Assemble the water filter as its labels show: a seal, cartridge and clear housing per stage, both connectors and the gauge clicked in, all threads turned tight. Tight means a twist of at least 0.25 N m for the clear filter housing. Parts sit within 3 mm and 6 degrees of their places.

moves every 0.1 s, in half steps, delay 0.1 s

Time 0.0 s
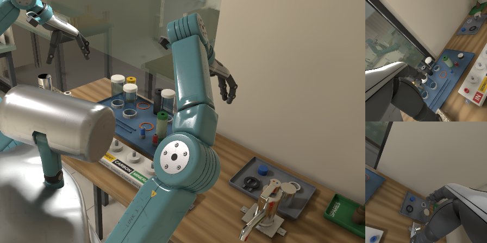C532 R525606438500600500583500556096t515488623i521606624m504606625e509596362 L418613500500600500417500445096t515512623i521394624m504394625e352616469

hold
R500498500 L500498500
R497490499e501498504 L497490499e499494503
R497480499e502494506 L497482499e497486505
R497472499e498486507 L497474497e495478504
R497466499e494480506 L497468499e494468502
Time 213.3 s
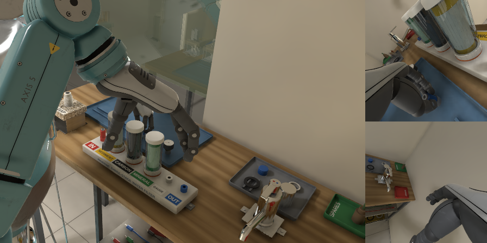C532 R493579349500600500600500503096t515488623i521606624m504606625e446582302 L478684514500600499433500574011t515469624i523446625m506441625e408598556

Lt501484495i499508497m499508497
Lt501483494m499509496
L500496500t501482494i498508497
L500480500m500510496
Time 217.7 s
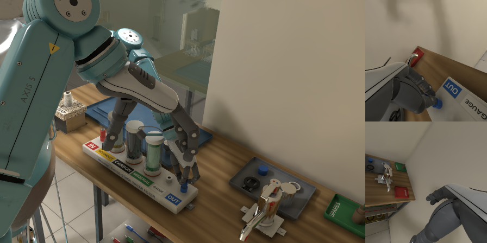C532 R493579349500600500600500503096t515488623i521606624m504606625e446582302 L516676439509600500433506574000t518463623i523454623m501442625e462605516

L500506500t494482493i498505498
L500510500t496478492i498505498m498518491
L500514500t498475490i498506497m500520490
L500516500
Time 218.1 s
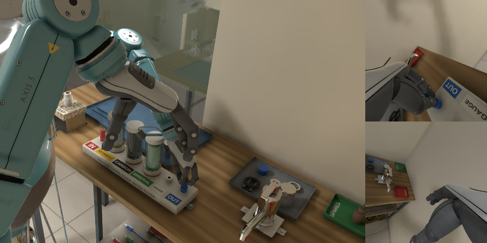C532 R492579349500600500600500503096t515488623i521606624m504606625e446582302 L516676438509600500433506574003t515466624i522456623m506441625e462605516

L500518500m497519490
L500518503m500520489
L502520504
L502522504
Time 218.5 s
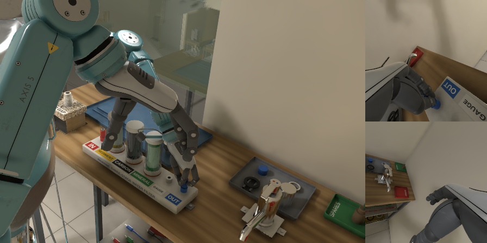C532 R492579349500600500600500503096t515488623i521606624m504606625e446582302 L516677438510600500433507574001t515465624i521456623m501441625e462606516

L500526503501500501500
L500528503
Lt503473489i499506497m498515494
hold
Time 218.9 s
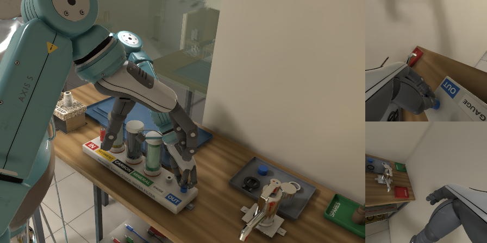C532 R492579349500600500600500503096t515488623i521606624m504606625e446582302 L515679438510600500434507574000t515464623i521456623m508444624e462607515

L503506514t504478490i498510496m498510497
L502500515
L503496514t503479491i497513495m498510496
L505494513t503480491m498512495
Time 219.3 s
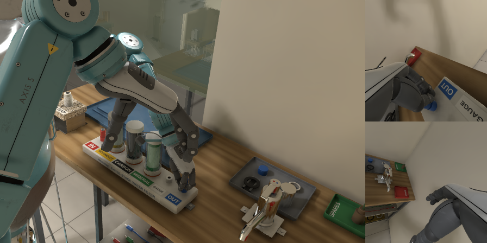C532 R492579348500600500600500503096t515488623i521606624m504606625e446582302 L515680437509600499434507575000t515457622i523452625m507447624e462608515

L506490514i497515493
L508488515t505479490m500513494
hold
Lm501514492
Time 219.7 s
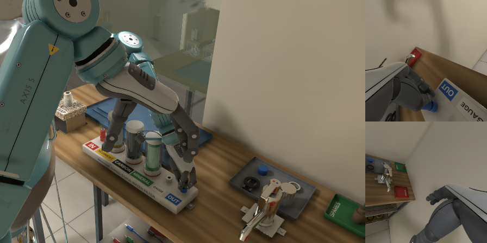C532 R493579348500600500600500503096t515488623i521606624m504606625e446582302 L515678437509600499434506575000t513453621i523454624m504446626e462607515

Lt504484492m498516492
Li495510495
hold
L505502510t503483492
